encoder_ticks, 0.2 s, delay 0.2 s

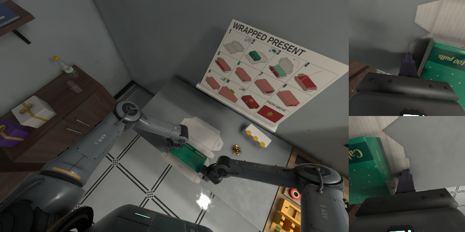R joints 58 38 -124 110 -43 -40 -7, 222 -192 13, 0 -1 -100, -36 -93 1, 0. L joints 65 3 -123 79 -66 -26 -29, 359 77 17, 9 24 -97, -35 -90 -26, 0. Torso joints 582. Base. Camera 216 13 891, 37 9 -92, 24 -97 0
2710,2480,638,3294,1556,1595,1970,0,2789,2082,646,2945,1299,1752,1717,0,582,0,0,2048

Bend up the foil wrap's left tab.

2705,2476,636,3284,1566,1597,1962,0,2782,2080,643,2934,1308,1751,1710,0,581,0,0,2048
